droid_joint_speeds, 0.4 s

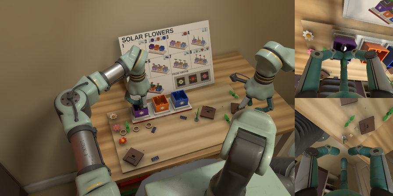R joints 125 70 -108 128 -111 117 -84, 350 -340 147, 0 0 -100, 18 -98 0, 24, tips 0 -20 133, 17 10 133, -17 10 133. L joints 96 12 -92 74 -119 111 -24, 562 27 81, -1 -1 -100, 64 -77 0, 2, tips 0 9 132, 9 -5 132, -7 -4 133. Torso joints 329. Base. Camera -115 177 847, 66 -18 -73, -29 -96 -3

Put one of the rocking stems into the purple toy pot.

[0.00, 0.00, 0.00, 0.00, 0.00, 0.00, 0.00, 0.83, 0.000, 0.000, 0.000, 0.000, 0.000, 0.000, 0.000, 0.000, 0.000, 0.00, 0.00, 0.00, 0.00, 0.00, 0.00, 0.00, 0.89, 0.000, 0.027, 0.004, 0.027, -0.014, 0.006, -0.030, -0.016, 0.007, 0.000, 0.000, 0.000, 0.000]
